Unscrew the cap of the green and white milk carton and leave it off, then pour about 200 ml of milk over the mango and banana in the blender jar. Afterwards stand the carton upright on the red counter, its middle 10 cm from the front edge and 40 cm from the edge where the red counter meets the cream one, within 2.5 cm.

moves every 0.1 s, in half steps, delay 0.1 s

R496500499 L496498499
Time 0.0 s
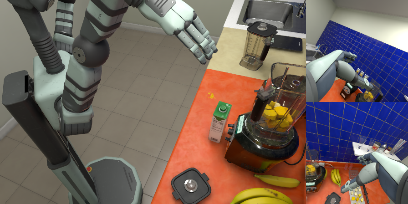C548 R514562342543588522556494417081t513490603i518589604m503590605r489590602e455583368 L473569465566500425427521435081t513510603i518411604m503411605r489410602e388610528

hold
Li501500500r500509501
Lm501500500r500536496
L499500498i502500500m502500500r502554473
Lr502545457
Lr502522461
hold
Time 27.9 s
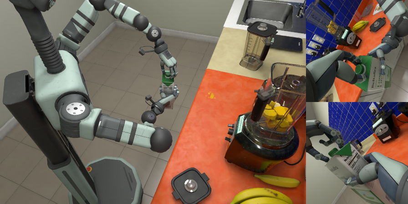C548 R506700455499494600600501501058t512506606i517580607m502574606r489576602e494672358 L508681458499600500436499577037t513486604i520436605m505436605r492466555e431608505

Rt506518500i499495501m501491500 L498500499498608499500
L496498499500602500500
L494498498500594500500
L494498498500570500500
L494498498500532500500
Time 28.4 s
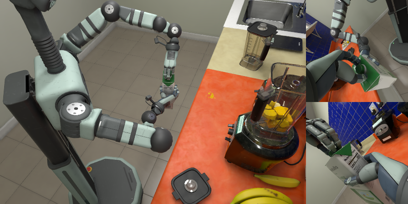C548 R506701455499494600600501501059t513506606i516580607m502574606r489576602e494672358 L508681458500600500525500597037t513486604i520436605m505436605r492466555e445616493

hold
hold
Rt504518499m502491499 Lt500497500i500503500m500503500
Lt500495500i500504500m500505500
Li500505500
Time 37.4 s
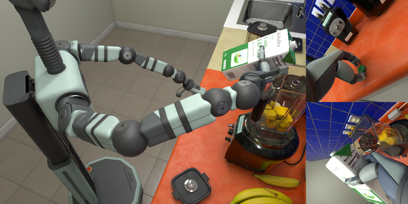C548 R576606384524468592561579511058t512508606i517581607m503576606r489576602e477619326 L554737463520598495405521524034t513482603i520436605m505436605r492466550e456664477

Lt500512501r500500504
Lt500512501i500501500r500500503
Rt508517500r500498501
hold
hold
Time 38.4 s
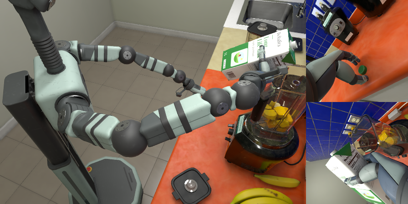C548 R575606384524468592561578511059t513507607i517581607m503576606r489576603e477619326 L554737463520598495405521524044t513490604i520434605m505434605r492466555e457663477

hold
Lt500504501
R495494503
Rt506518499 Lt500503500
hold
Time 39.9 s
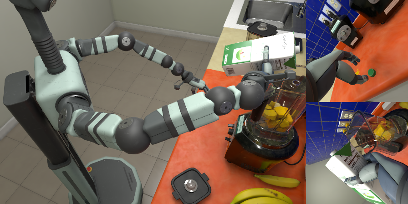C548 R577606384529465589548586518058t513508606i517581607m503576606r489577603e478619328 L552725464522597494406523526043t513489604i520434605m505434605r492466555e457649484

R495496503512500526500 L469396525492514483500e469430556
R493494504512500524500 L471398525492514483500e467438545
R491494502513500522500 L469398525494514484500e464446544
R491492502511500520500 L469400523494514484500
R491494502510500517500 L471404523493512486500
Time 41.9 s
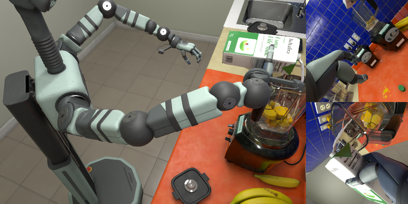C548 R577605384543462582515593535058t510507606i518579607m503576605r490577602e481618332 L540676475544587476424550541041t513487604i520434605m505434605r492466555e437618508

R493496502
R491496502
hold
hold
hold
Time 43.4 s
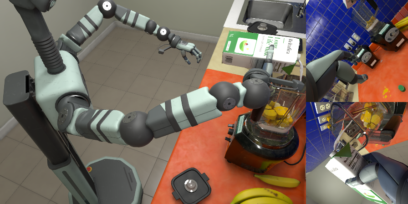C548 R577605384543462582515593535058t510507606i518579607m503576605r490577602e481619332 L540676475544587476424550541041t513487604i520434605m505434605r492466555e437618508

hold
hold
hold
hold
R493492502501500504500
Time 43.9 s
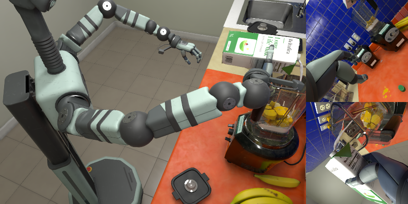C548 R577605384543462582515593535058t510507606i518579607m503576605r490577602e481619332 L540676475544587476424550541041t513487604i520434605m505434605r492466555e437618508

R493490502504500507500
R493490502506500508500
R495490503504500509500
hold
R493494504
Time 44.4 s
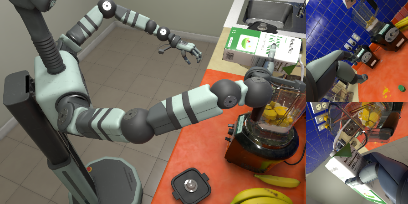C548 R578604383545463581509592537058t510507606i518579607m503576605r490576602e482618334 L540676475544587476424550541041t513487604i520434605m505434605r492466555e437618508

R493496502502500501500
hold
hold
hold
hold
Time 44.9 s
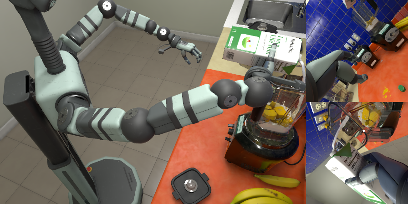C548 R578604384545462581509592538058t511507606i518579607m503575605r490576602e482618334 L540676475544587476424550541041t513487604i520434605m505434605r492466555e437618508

R493496502500500500500
R493500502497500495500
R491504502495500488500
R491506502491500481500
R493504502486500474500
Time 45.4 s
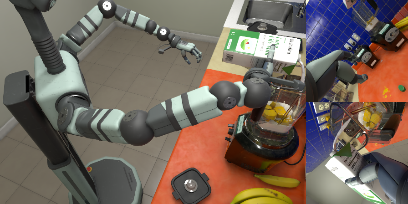C548 R577605384543462582513592536058t511507606i518579607m503575605r490576602e481618333 L540676475544587476424550541041t513487604i520434605m505434605r492466555e437618508

R495500503483500469500
R495498503484500467500
R493496502484500467500
R493494502485500469500
R491492504485500469500
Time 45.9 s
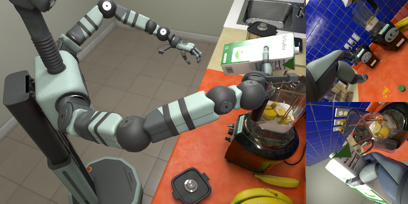C548 R577606384531464588543588520057t508507606i518579607m503575605r490577602e479619329 L540676475544587476424550541041t513487604i520434605m505434605r492466555e437618508

R486492505487502472500
R486492505489502479500
R488492505493500488500
R491494504497500495500
hold
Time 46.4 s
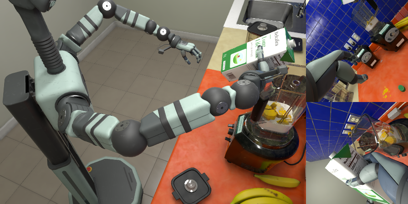C548 R575605385525468592560579511057t508507606i518578607m503575605r490577602e477619325 L540676475544587476424550541041t513487604i520434605m505434605r492466555e437618508

R495496503
hold
hold
hold
hold
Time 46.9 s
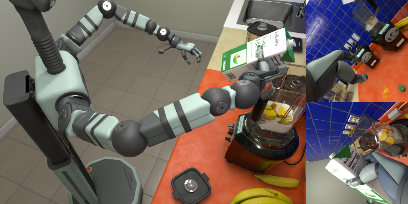C548 R575605385525468592561579511057t508507606i518578607m503575605r490577602e477619325 L540676475544587476424550541041t513487604i520434605m505434605r492466555e437618508

R488498505501500498500
R481500508497500495500
R472502513494500490500
R464508519492500483500
R456520528489500479500
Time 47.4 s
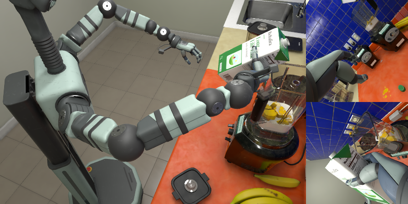C548 R573606386523469592565576509057t508507606i518578607m503575605r490577602e475619323 L540676475544587476424550541041t513487604i520434605m505434605r492466555e437618508

R451530539486502474500
R452544547485504471500
R460558551485504471500
R469568554486504474500
R479574555487506478500
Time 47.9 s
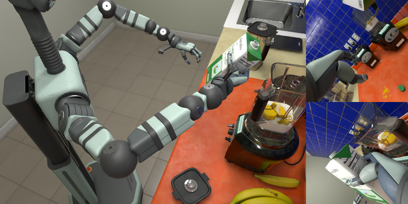C548 R561618397518477596582557498057t508507606i518578607m503575605r490577602e470625315 L540676475544587476424550541041t513487604i520434605m505434605r492466555e437619508

R488578555489508480500
R490578553491508481500
R490580553491506481500
R491580551491506481500t504519499
R491580549491508481500
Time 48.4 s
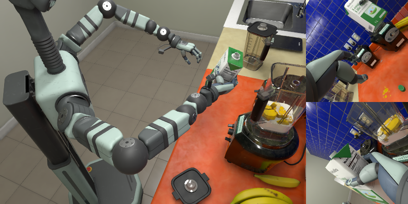C548 R559644413520485597592537486057t508507606i518578607m503575605r490576602e476629319 L540676475544587476424550541041t513487604i520434605m505434605r492466555e437619508

R491580549491508481500
R489580549491508481500
R490580547491508481500
R488582546491508481500
R487580542492506481500
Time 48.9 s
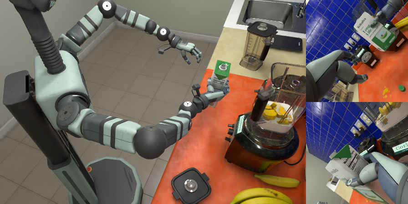C548 R557668426526491596596517476057t508506606i518577607m502575605r490576602e488636333 L540676475544587476424550541041t513487604i520434605m505434605r492466555e437618508

R488582538492506483500
R489586534493506486500
R490586524495504488500
R492584514496502493500
R494568507499502496500
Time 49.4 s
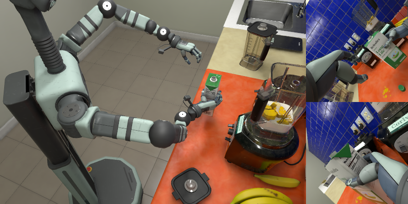C548 R556693435529494596596502471057t509506606i518577608m502574605r490576603e496653351 L540676475544587476424550541041t513487604i520434605m505434605r492466555e437618508

R495554503
R496536499
R496518499
R496504501
Rt502520499
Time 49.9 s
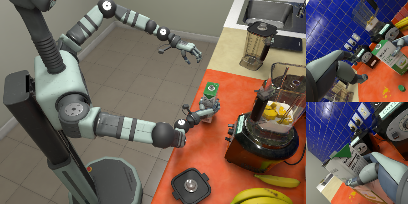C548 R555705436530494595596501470057t509506606i518577608m502574605r490575603e496664357 L540676475544587476424550541041t513487604i520434605m505434605r492466555e437618508

hold
hold
hold
hold
R501496498
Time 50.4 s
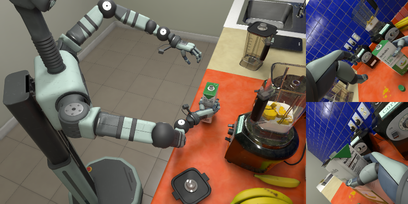C548 R555705436530494595596502470057t508506606i518577608m502574605r490576603e496664357 L540676475544587476424550541041t513487604i520434605m505434605r492466555e437618508

hold
hold
R496494499
hold
hold
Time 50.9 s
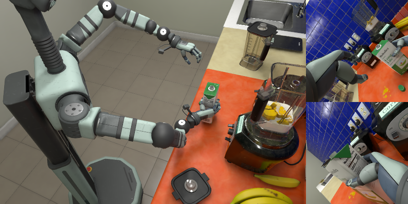C548 R556705435530494595596502470057t507506605i518577608m502574605r490576603e496664357 L540676475544587476424550541041t513487604i520434605m505434605r492466555e437618508

hold
hold
hold
hold
hold
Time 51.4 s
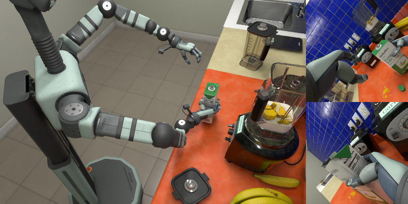C548 R556705435530494595596502470057t507506605i518577608m502574605r490576603e496664357 L540676475544587476424550541041t513487604i520434605m505434605r492466555e437618508

hold
hold
hold
hold
hold
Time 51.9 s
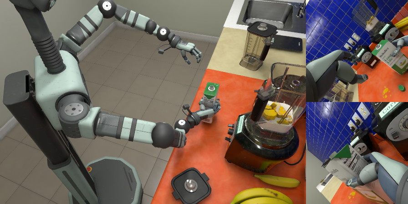C548 R556705435530494595596502470057t507506605i518577608m502574605r490576603e496664357 L540676475544587476424550541041t513487604i520434605m505434605r492466555e437618508

hold
hold
hold
hold
hold
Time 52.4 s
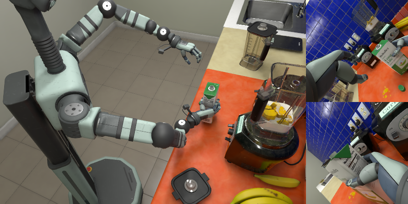C548 R556705435530494595596502470057t507506605i518577608m502574605r490576603e496664357 L540676475544587476424550541041t513487604i520434605m505434605r492466555e437618508

hold
hold
hold
hold
hold
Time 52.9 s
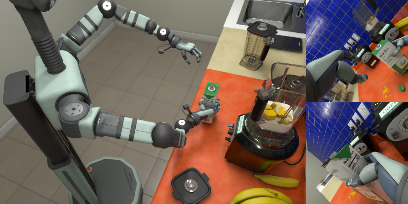C548 R556705435530494595596502470057t507506605i518577608m502574605r490576603e496664357 L540676475544587476424550541041t513487604i520434605m505434605r492466555e437618508

hold
Rt504520499i501494501r499498500
hold
hold
hold
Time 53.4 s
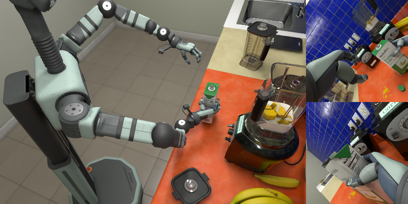C548 R556705435530494595596502470057t508506605i519577608m502574605r489575602e496664357 L540676475544587476424550541041t513487604i520434605m505434605r492466555e437618508

hold
hold
hold
hold
hold
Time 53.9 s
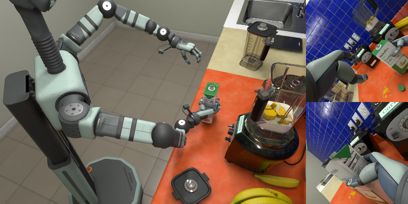C548 R556705435530494595596502470057t508506605i519577608m502574605r489575602e496664357 L540676475544587476424550541041t513487604i520434605m505434605r492466555e437618508

hold
hold
hold
Ri499494500m502493499r501497500
hold
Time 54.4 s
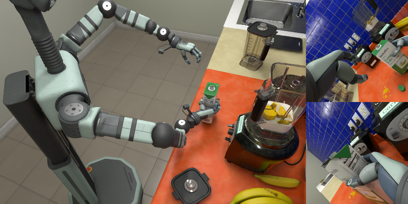C548 R556705435530494595596502470057t508506605i519577608m502574605r489575602e496664357 L540676475544587476424550541041t513487604i520434605m505434605r492466555e437618508

hold
hold
hold
hold
hold
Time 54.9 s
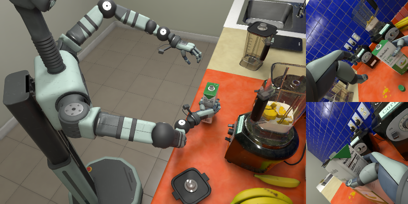C548 R556705435530494595596502470057t508505605i518576608m503573605r490575602e496664357 L540676475544587476424550541041t513487604i520434605m505434605r492466555e437618508

hold
hold
hold
hold
R496498499
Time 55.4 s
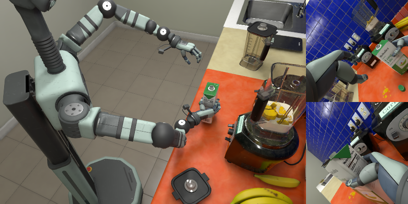C548 R556705435530494595596502470057t508505605i518576608m503573605r490575602e496664357 L540676475544587476424550541041t513487604i520434605m505434605r492466555e437618508

R496500499
R496502499502500501500
R496504499505500503500
R496508499505500505500
R497510497505500505500
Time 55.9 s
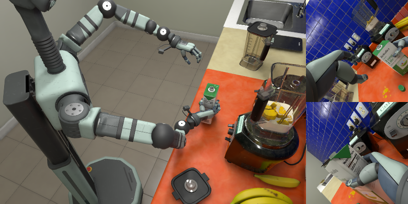C548 R556707435530492595595504471057t508505605i518576608m503573605r490575602e496665358 L540676475544587476424550541041t513487604i520434605m505434605r492466555e437618508

R497508497
R496506499
R496502501t505522499i499496500m500494500
R496502501t504516500i499497500m500496500r500498500
Rt501505500i500499500m500499500r500499500
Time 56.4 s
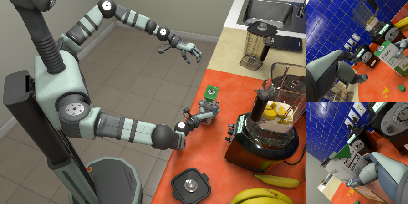C548 R556710435530491595595506471057t508505605i518577608m503573605r490575602e495668358 L540676475544587476424550541041t513487604i520434605m505434605r492466555e437618508

Rt499500500i501500500m501500500r500501500
Rt499500500i500501500m500501500
Rt500501501i500502500r500502500
Rt501501501m500502500r500502500
Rm500502500r500502500
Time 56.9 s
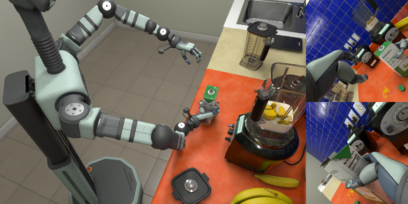C548 R556710435530491595595506471063t506501605i518578607m503575605r490576602e495668358 L540676475544587476424550541041t513487604i520434605m505434605r492466555e437618508

hold
hold
Rt501504501
hold
Rt502505501
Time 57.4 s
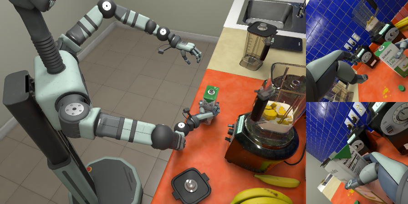C548 R556710435530491595595506471065t507500605i518578607m503576605r490577602e495668358 L540676475544587476424550541041t513487604i520434605m505434605r492466555e437618508

Rt502506501
Rt502505501m500501500r500502500
R497498497t503498500i500503499m500507500r500507500
R494496492t506493499i500508498m500511500r500512500
R491496485t507490498i500511497m500512500
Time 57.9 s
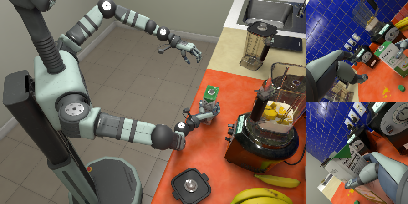C548 R556710434530491595595506471068t508499605i518580607m503580605r489582603e495668358 L540676475544587476424550541041t513487604i520434605m505434605r492466555e437618508

R489494480t506491498i499511496
R486494474t501494499i499505499m500503500e496500476
R482494466
R477490455
R474486448
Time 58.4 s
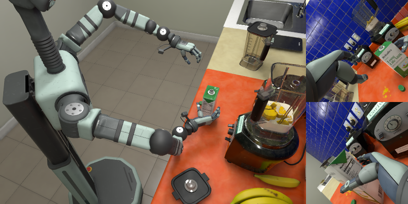C548 R552709427530491595595507471081t513489603i517589604m503590605r489590602e494667352 L540676475544587476424550541041t513487604i520434605m505434605r492466555e437618508

R473482445
R473478445
R479476455
R482480466
R487486478
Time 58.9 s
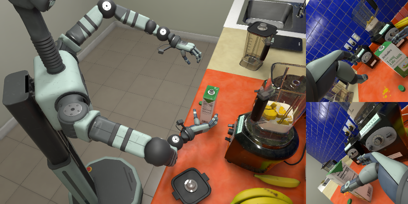C548 R547704413530491595595506471081t513490603i517589604m503590605r489590602e492661340 L540676475544587476424550541041t513487604i520434605m505434605r492466555e437618508

R492490490
R495494497
hold
hold
hold
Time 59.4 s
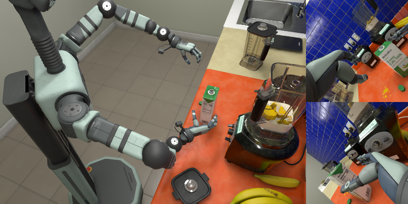C548 R545702411530491595595506471081t513489603i517589604m503590605r489590602e491660337 L540676475544587476424550541041t513487604i520434605m505434605r492466555e437619508

hold
hold
R498500501
hold
hold
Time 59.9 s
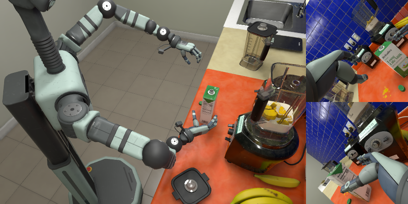C548 R545703411530491595595506471081t513489603i517589604m503590605r489590602e491660337 L540676475544587476424550541041t513487604i520434605m505434605r492466555e437618508

hold
hold
hold
hold
hold
